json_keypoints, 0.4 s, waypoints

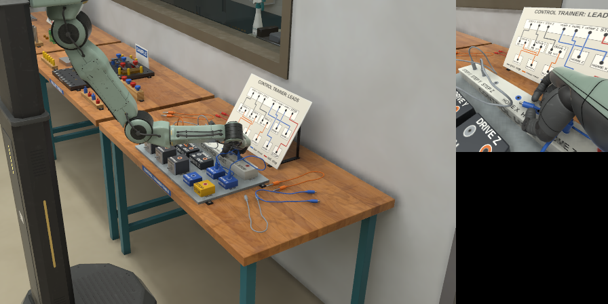R 644 -81 52, -10 51 -86, 94 32 8, 8, tips 23 37 128, 24 76 130, 8 53 89, -13 48 80. Base. Camera -467 -1843 1078, 48 76 -44, 85 -53 1
{"arm": {"points": [655.6, -141.6, 154.4, 630.9, -85.3, 50.4, 657.2, -76.3, 52.8], "thumb": [23.3, 37.4, 128.3], "index": [23.8, 76.3, 130.0], "middle": [8.0, 52.5, 89.5], "ring": [-13.5, 48.3, 79.7]}, "base": [0.0, 0.0, 0.000]}

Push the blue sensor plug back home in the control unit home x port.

{"arm": {"points": [654.4, -138.2, 151.9, 629.0, -82.1, 47.8, 657.2, -72.5, 50.4], "thumb": [20.3, 35.4, 130.1], "index": [23.6, 76.6, 130.2], "middle": [7.3, 52.6, 90.0], "ring": [-13.5, 48.3, 79.9]}}
